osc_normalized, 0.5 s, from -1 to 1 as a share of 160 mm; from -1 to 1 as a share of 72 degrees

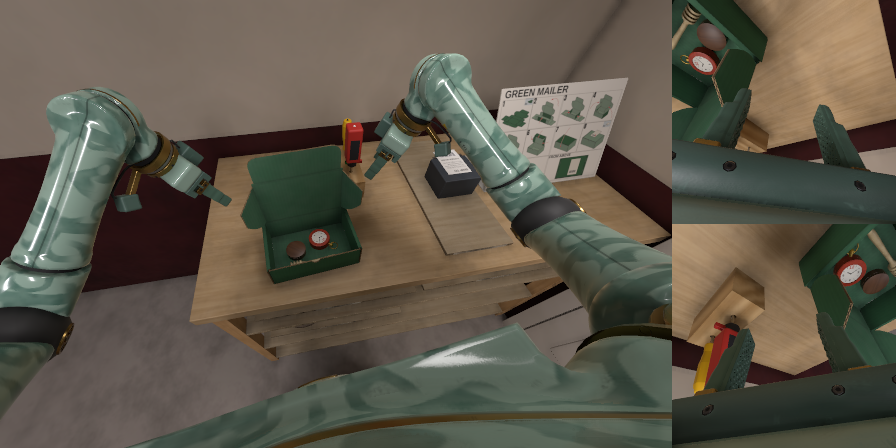R 526 -224 210, 24 31 -92, -79 62 0, 62. L 527 139 211, 24 -30 -92, 79 61 1, 62. Base. Head -15 53. Camera 116 -19 573, 58 -16 -80, -26 -97 0

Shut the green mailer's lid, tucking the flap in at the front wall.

[0.103, 0.147, -0.243, 0.215, -0.083, 0.391, -0.05, 0.072, -0.168, -0.257, -0.218, -0.083, -0.380, 0.00, 0.000, 0.000, 0.000, 0.000, 0.000]
